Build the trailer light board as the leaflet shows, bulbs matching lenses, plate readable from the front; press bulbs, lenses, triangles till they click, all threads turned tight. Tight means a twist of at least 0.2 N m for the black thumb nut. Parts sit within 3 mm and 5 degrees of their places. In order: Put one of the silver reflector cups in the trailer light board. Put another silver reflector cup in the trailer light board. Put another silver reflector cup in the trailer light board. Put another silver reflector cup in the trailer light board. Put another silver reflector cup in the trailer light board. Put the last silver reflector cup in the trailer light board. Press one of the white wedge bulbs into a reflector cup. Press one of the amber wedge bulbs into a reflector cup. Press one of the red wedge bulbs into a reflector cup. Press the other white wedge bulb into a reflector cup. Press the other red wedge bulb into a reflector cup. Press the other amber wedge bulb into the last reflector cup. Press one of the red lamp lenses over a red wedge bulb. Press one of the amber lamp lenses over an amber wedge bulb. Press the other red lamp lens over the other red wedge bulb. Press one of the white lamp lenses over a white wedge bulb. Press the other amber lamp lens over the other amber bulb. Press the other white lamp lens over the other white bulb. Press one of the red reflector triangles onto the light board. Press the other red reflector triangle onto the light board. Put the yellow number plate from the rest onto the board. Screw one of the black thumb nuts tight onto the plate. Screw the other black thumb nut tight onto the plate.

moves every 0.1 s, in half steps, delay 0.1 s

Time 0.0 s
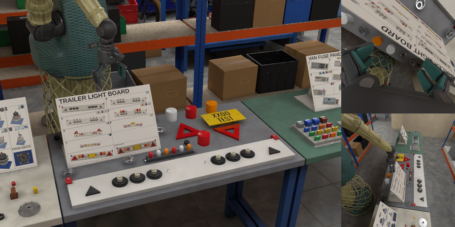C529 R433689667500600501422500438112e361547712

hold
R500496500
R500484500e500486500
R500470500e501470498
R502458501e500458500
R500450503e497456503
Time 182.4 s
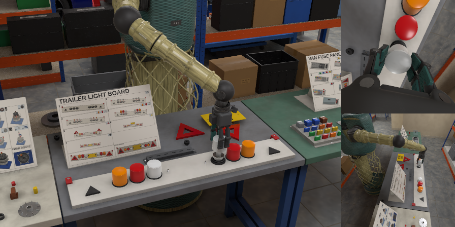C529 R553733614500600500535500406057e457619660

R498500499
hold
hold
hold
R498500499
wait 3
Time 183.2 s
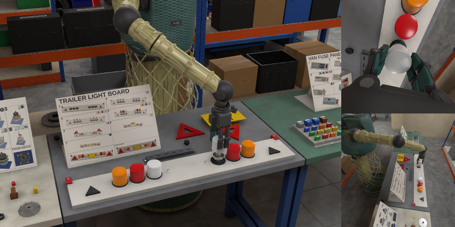C529 R552734614500600500535500406057e457619659

R501514503
R503532503
R502544501
R501544498e509532499
R499538502e507530498
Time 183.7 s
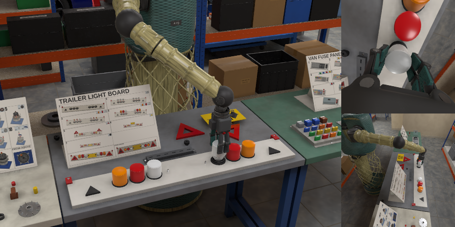C529 R552741614500600500535500406057e459622660

R499530502e504522500
R502526501
R501530503
R500524500
R501528503
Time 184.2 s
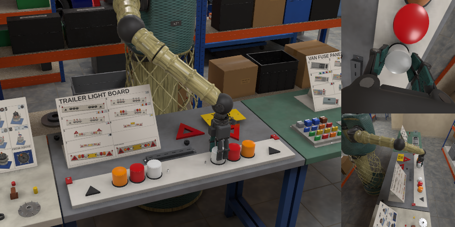C529 R552748614500600501535501406057e460628660

R499530502
hold
hold
R500514500
R500502500500500500527
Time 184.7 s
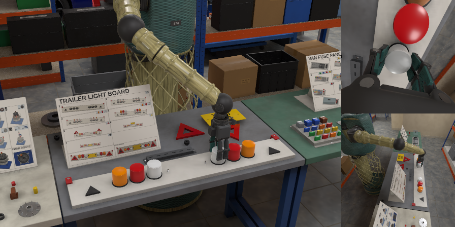C529 R552748614500600500535500406057e461628660

R500500500
hold
R499496502
R499492502
R498482499
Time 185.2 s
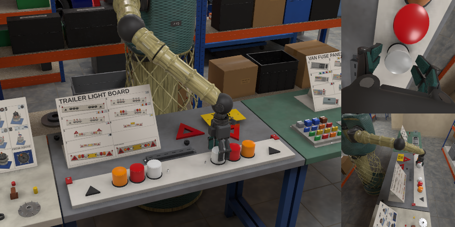C529 R552748614500600500535500406084e460628660

R499468502e487482499
R496452509499500502500e483468500
R490446520499500504475e485454500
R480452539499500508500e480448503
R469464563497500512460e477446504
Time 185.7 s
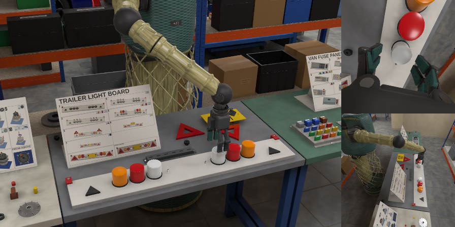C529 R550737617498600499535500406077e457620659

R456478584496500516500e478440506
R446492599495500517493e484444507
R444510605495500517500e495456507
R446528603495500517500e509470506
R448542600495500517500e520488504
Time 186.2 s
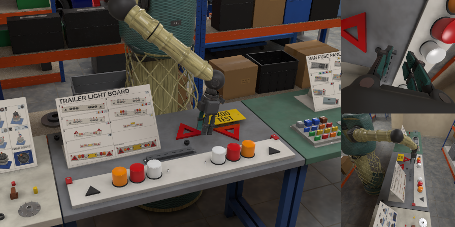C529 R537735642484599493535499406037e452605661

R447548595496500516500e521500502
R451548586497500512500e517508500
R458540574498500510500e515510500
R470532559
R478526545500500504500
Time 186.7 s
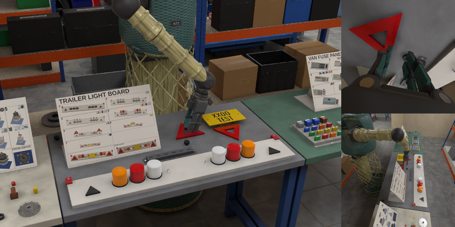C529 R524746664473596489535499406037e456604662

R484518530500500504500
R490510520
R496504509
hold
R500500500
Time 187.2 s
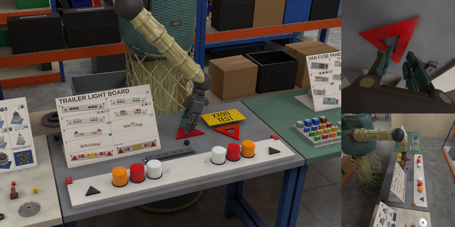C529 R521750670471595489535500406037e459605662

hold
R500502500
R503516499e503518497
R505532498e512532496
R503532497e510526497
R503524499
R502510501
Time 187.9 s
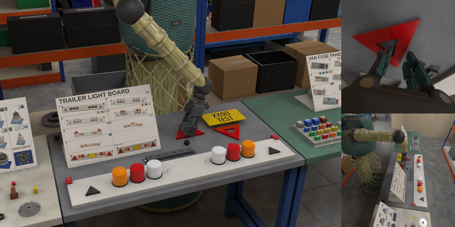C529 R521755670471595489535500406037e460610661

R499502502
hold
hold
hold
hold
R502498501
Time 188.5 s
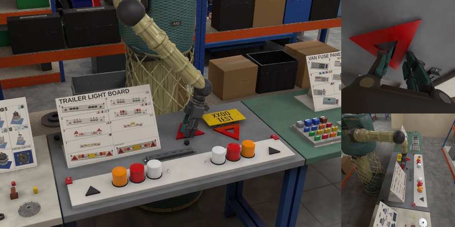C529 R521756670471595489535500406037e461611661

hold
R502500501
hold
hold
hold
R500500500500500500477
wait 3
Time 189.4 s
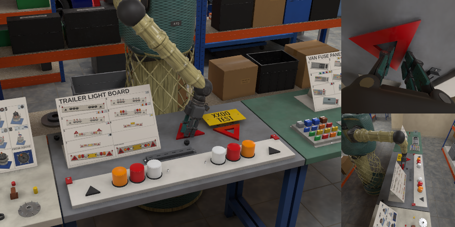C529 R521757670471595489535500406026e461611661

hold
hold
R500490500
R500472500
R496454488e480468503
R489440468e464460503
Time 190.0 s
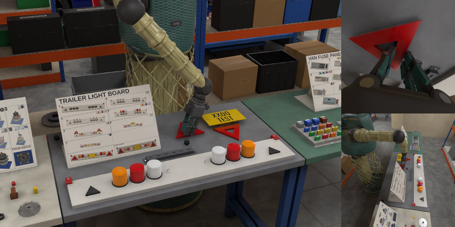C529 R521754670472595489535500406025e460609661

R478436442e449458504
R467440416e440464504
R460452396e440474504
R457462386e447488503
R457470382e454498501
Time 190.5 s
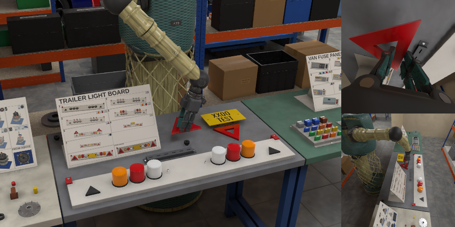C529 R515738651472595490535500406025e446599662

R456478384e459504501
R451482386e461508500
R442482387497500501500e461510500
R434484390e463512500
R430486395e463516500
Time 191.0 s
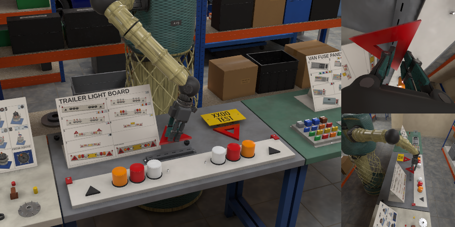C529 R501732619471595490535501406025e434600662

R428486398e463518500
R422486404e461518502
R413488410e462516502
R407490414e462520502
R403490419e462522502
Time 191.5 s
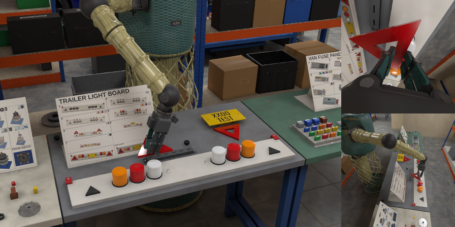C529 R480729591471595490535501406025e423605663

R399492423e464518505
R398496425e468522505
R397502429e474532500
R396510431e478538500
R397522433e486550497
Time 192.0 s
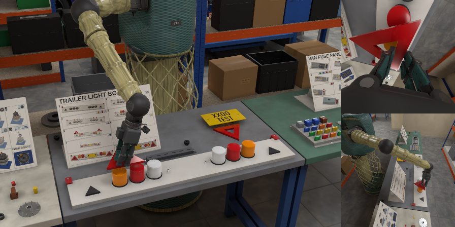C529 R452728570472595490535501406025e414612663

R409536442e493558497
R426548453
R444552467
R464552482
R482542491
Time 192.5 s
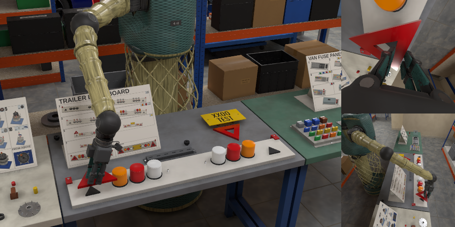C529 R429738555472595490535501406025e413627662

R494530498
R502516501
hold
R504498501
hold
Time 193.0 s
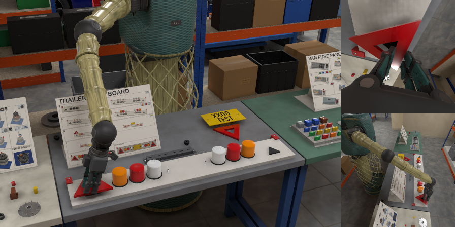C529 R426746553471595489535500406025e415633662

hold
R502508501
R503518499
R502520501
R502516501
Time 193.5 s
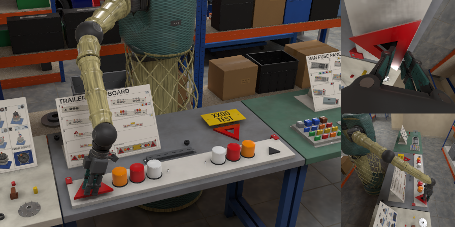C529 R426748553472595489535500406025e417635662

R502512501
R504508501
R503504503
hold
R502500501500500500500
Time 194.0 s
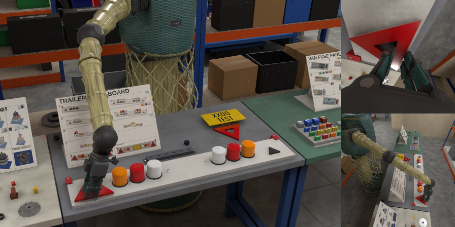C529 R426751553471595489535500406025e418638662

hold
hold
R502498501500500500510
R501496503500500500509
R501488503
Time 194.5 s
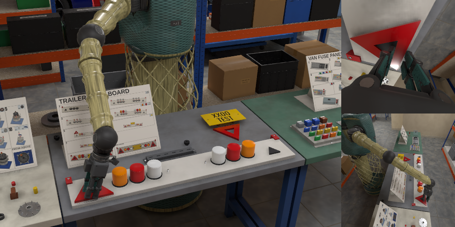C529 R426751553471595490535501406034e418638661

R500478504501500498503
R500482511504500489500e470492505
R497494518507500481511e457502511
R496506526509500471500
R499508530511500466500
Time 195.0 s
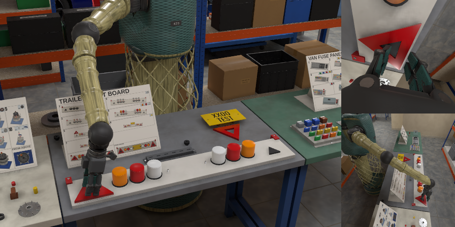C529 R426749556481598493535501406046e412636663

R498508527511500472500
R499508519508500480500
R500518511
R498528506
R499526502
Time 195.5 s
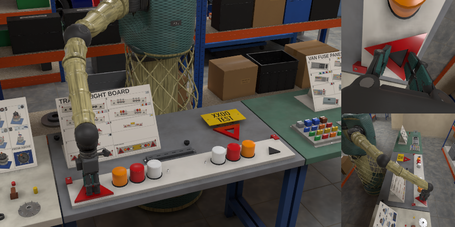C529 R426752561499600500535500407046e403640666

R499528502
hold
R502530501
hold
hold
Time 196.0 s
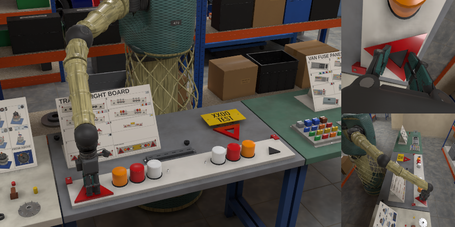C529 R426752561500600500535500407047e405641665

R499512502500500500503
R499496502
R501476503
R506456507497496501500e474468507
R525440518496486499500
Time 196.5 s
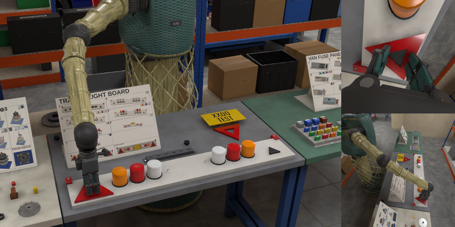C529 R426750561500600501536501407050e403639666

R542438534497476497495
R566446550497468497500
R588456565497460497500e464448516
R602466575497456497500e473458513
R606476579495456496496e480466512
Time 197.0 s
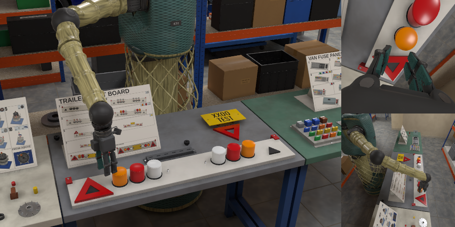C529 R443736574503600497561496421045e392624670

R610484580495456496500e491472507
R608490581495456496496e499480502
R608490579495456496500e507480498
R610494580494456498500e515486495
R612496581493456497500e525484491
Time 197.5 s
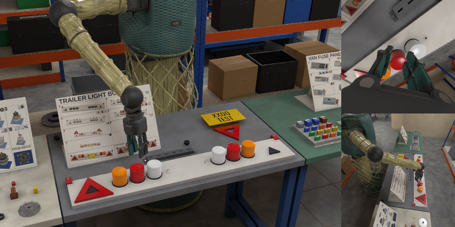C529 R472732596508599493588490453037e390616671

R609500582493456497500e533486487
R608500581492456499500e538490485
R608502581492458499500e543496483
R606504581492458499500e552492482
R608504581492458499500e557492482
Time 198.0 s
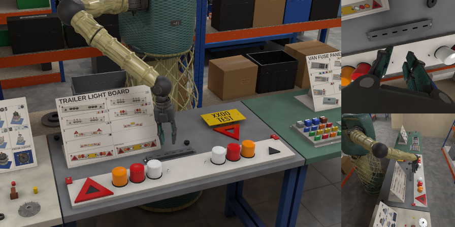C529 R501732618513599489599486493037e399612668

R607506583491458501500e568496480
R605508582491458501500e575496480
R605512582489458500500e578500482
R605512582489458500500e582504483
R603516582489460500500e592504485
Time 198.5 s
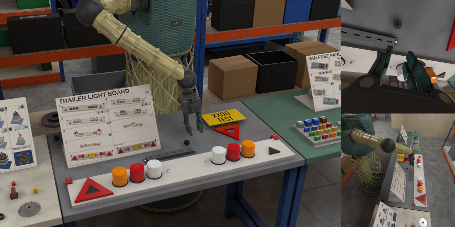C529 R530735641517597485593489534037e419611662

R603520582488460502500e599504488
R601524581488462502500e602512491
R600528578488464502500e601516495
R590532570491468501500e595522499
R577536561491472501500e587526502
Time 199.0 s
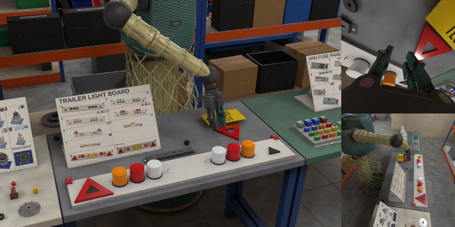C529 R558741663521596482575496566037e447613660

R559534547494480500500e569526504
R544528535496486500500e554526504
R528520522496492500500
R516514515498494499500
R508506507
